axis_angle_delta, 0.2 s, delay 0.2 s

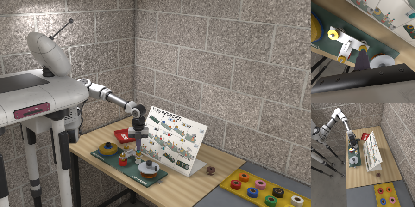R 619 -105 116, 1 -1 -100, 69 -73 1, 0. Base. Camera -472 -1221 996, 69 63 -36, 68 -73 3

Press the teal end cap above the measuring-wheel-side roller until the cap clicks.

position: 0.0 0.0 -1.1
